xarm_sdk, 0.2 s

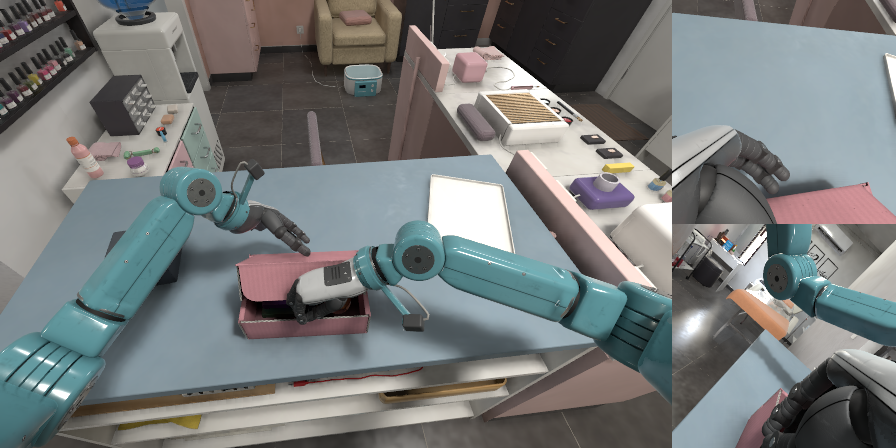R 354 19 955, 0 34 -94, 4 94 34, 0, tips 15 41 124, 22 51 125, 4 48 124. L 487 21 976, -41 -72 -56, -80 -1 60, 71, tips 21 -2 125, 21 -90 126, 4 -87 125. Base. Camera 122 -8 1440, 67 -7 -74, -10 -100 0
right.set_servo_cartesian([354.4, 19.3, 955.3, 160.1, -0.5, 178.0])
right.set_gripper_position(0)
right.move_thumb(15.0, 40.7, 123.6)
right.move_index(21.6, 50.6, 125.1)
right.move_middle(4.2, 48.4, 124.2)
left.set_servo_cartesian([487.4, 21.4, 975.6, 132.8, -34.6, -57.6])
left.set_gripper_position(631)
left.move_thumb(21.0, -2.3, 124.6)
left.move_index(20.9, -89.9, 125.5)
left.move_middle(3.9, -87.2, 125.3)
base.move(0.0, 0.0, 0.0)

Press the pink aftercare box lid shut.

right.set_servo_cartesian([357.0, 19.1, 955.0, 159.4, 4.7, 177.8])
right.move_thumb(14.8, 43.3, 122.9)
right.move_index(21.3, 48.4, 124.3)
right.move_middle(4.1, 49.4, 124.2)
left.set_servo_cartesian([481.4, 21.4, 968.4, 140.6, -37.8, -62.7])
left.set_gripper_position(629)
left.move_thumb(13.3, -4.0, 124.6)
left.move_index(20.8, -89.4, 125.5)
left.move_middle(3.7, -89.1, 125.3)
base.move(-0.2, 0.2, 0.0)
